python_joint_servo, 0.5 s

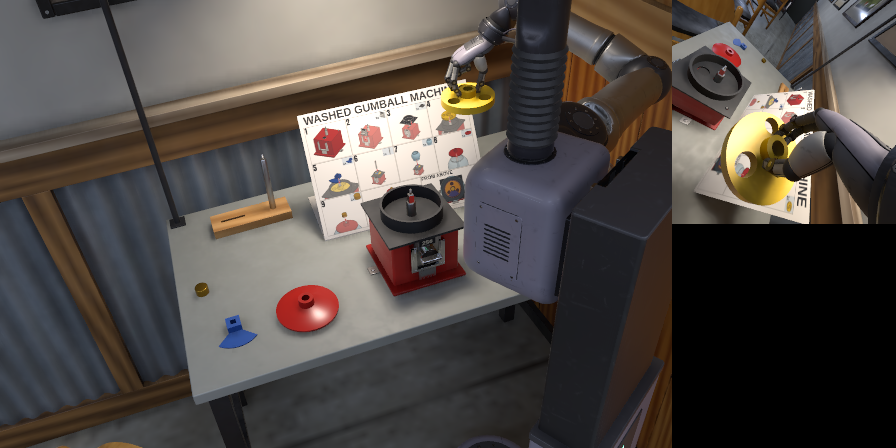R joints 118 99 82 103 -68 -81 -37, 395 -379 1080, 0 -1 -100, 74 68 0, 27, tips 12 17 104, 20 57 105, 4 57 105, -8 36 46. Torso joints 794. Base. Camera -290 686 1715, 58 -53 -61, -73 -67 -11
arm.servo_j([2.056, 1.732, 1.439, 1.792, -1.186, -1.409, -0.644])
arm.gripper.move(0.027)
arm.move_thumb(0.012, 0.017, 0.104)
arm.move_index(0.020, 0.057, 0.105)
arm.move_middle(0.004, 0.057, 0.105)
arm.move_ring(-0.008, 0.036, 0.046)
torso.move(0.794)
base.move(0.000, 0.000, 0.000)

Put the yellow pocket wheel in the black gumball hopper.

arm.servo_j([1.996, 1.675, 1.319, 2.168, -1.229, -1.146, -0.471])
arm.gripper.move(0.013)
arm.move_thumb(0.015, 0.035, 0.100)
arm.move_index(0.019, 0.047, 0.103)
arm.move_middle(0.005, 0.049, 0.102)
